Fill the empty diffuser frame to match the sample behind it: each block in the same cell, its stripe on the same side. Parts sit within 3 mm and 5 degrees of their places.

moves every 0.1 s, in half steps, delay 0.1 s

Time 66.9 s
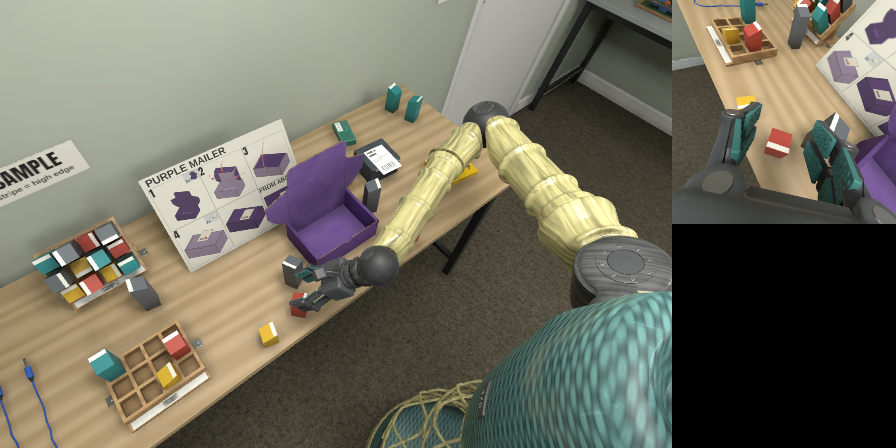C555 R490727354429571506509500600066e602672447

R478548507500510498500e481532489
R486546505e489532489
R494540502
R498530498
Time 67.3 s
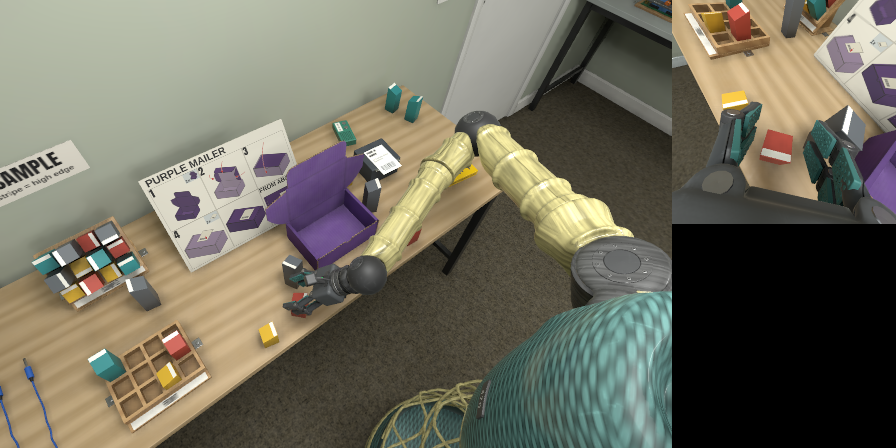C555 R485738356431571511515500599066e598678444

R500522498
R500512498
hold
R500500500
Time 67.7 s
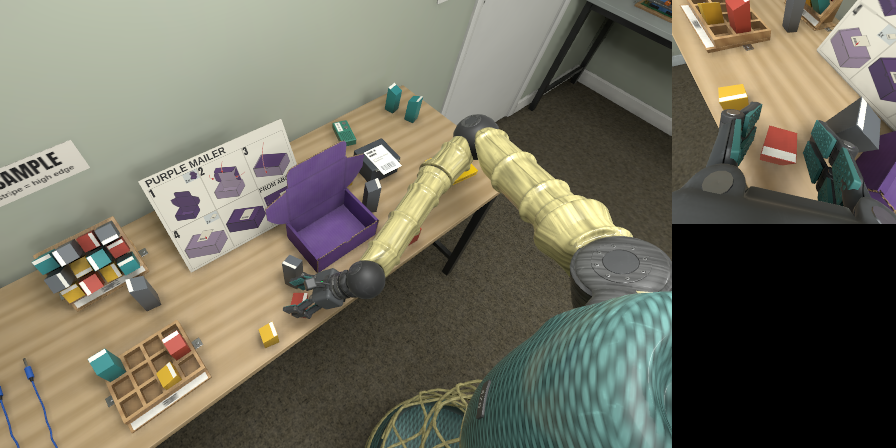C555 R485742356431571510515500599066e598680444

R500500500500502500464
R500500500
hold
hold
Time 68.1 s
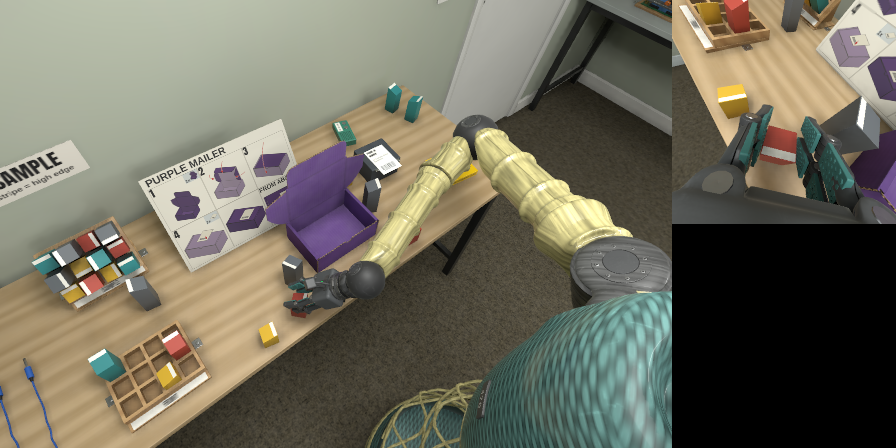C555 R485742356431571511516500599039e598680444

hold
hold
R500478500500500500490
R496456500500498500500
R470446498500492500500
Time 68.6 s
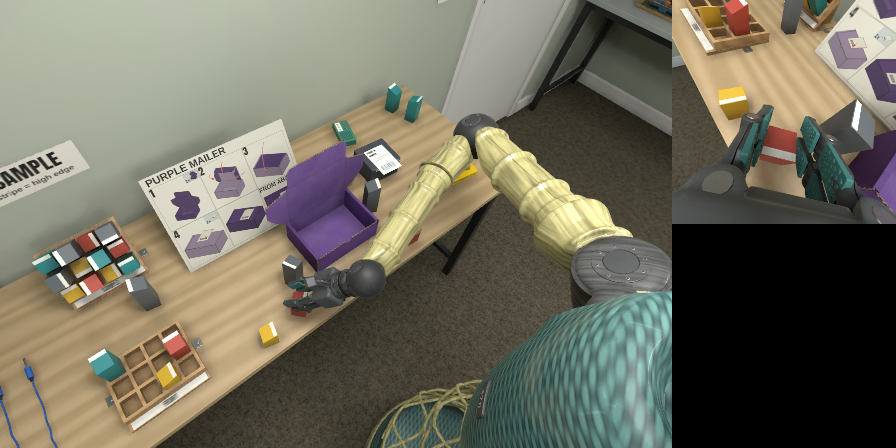C555 R485739356430571511516500599038e598680444

R440448496500486500500
R413452494500480500500e454472497
R401456490500476500500e445474494
R399456487500474500500e439472490
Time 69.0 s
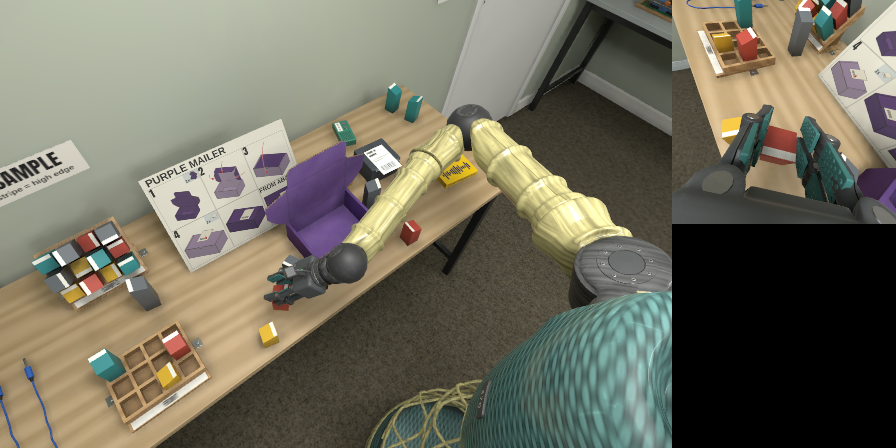C555 R471729355430571503504500600038e591673444

R399456483500474502500
R398456479500474502500
R400458474500474500500
R402456472500474500500e426466477
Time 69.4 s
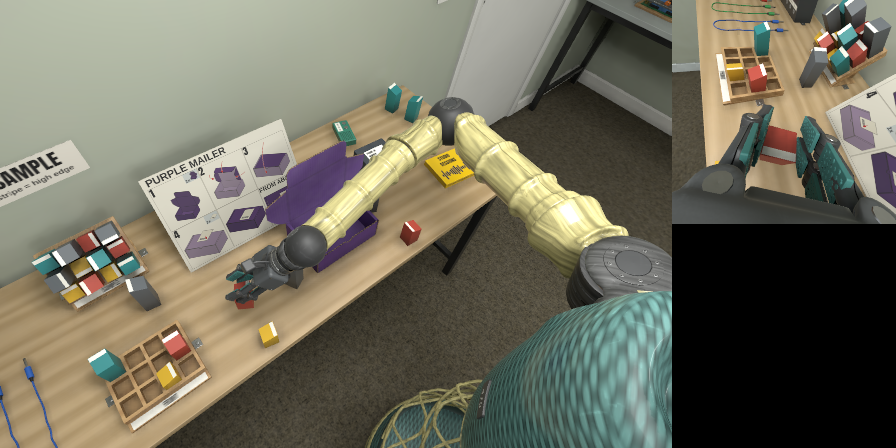C555 R449720351431571489485500599038e577666442

R402456468500474502500e426470473
R401462462500474502500e422470467
R399466458500474500500e417468461
R399478454500472500500e417478455
